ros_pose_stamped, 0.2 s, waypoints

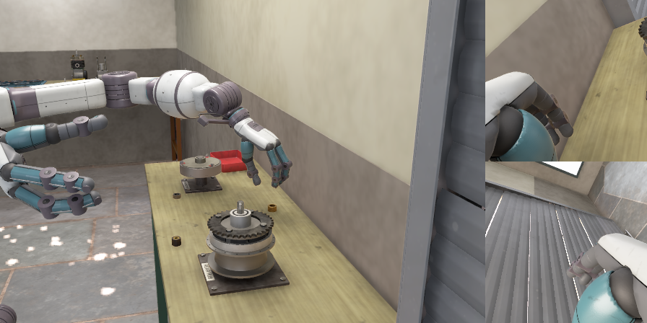R 617 -520 358, 99 -3 11, 1 -91 -41, 119, tips 21 -14 152, 30 130 154, 6 130 155. L 945 30 117, 16 -6 -99, -75 64 -16, 41, tips 21 -27 153, 30 -89 155, 5 -89 154. Base. Camera 765 -1168 541, 9 95 -30, 100 -10 -1
right_pose: {position: {x: 0.6170, y: -0.5200, z: 0.3583}, orientation: {x: -0.651, y: 0.150, z: -0.730, w: 0.144}}
right_gripper: {position: 0.1190}
right_thumb: {thumb_x: 0.0213, thumb_y: -0.0136, thumb_z: 0.1519}
right_index: {index_x: 0.0299, index_y: 0.1296, index_z: 0.1536}
right_middle: {middle_x: 0.0057, middle_y: 0.1303, middle_z: 0.1545}
left_pose: {position: {x: 0.9452, y: 0.0298, z: 0.1167}, orientation: {x: -0.417, y: 0.905, z: -0.059, w: 0.059}}
left_gripper: {position: 0.0409}
left_thumb: {thumb_x: 0.0214, thumb_y: -0.0275, thumb_z: 0.1530}
left_index: {index_x: 0.0302, index_y: -0.0890, index_z: 0.1550}
left_middle: {middle_x: 0.0054, middle_y: -0.0887, middle_z: 0.1544}
base: {forward: 0.0000, left: 0.0000, turn_left: 0.000}

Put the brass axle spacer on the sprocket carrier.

right_pose: {position: {x: 0.6174, y: -0.5202, z: 0.3583}, orientation: {x: -0.651, y: 0.150, z: -0.730, w: 0.144}}
right_index: {index_x: 0.0300, index_y: 0.1295, index_z: 0.1536}
right_middle: {middle_x: 0.0057, middle_y: 0.1302, middle_z: 0.1545}
left_pose: {position: {x: 0.9650, y: 0.0817, z: 0.0683}, orientation: {x: -0.491, y: 0.871, z: -0.008, w: 0.003}}
left_gripper: {position: 0.0414}
left_thumb: {thumb_x: 0.0208, thumb_y: -0.0275, thumb_z: 0.1533}
left_index: {index_x: 0.0302, index_y: -0.0891, index_z: 0.1551}
left_middle: {middle_x: 0.0054, middle_y: -0.0894, middle_z: 0.1548}
base: {forward: -0.0002, left: 0.0001, turn_left: 0.001}
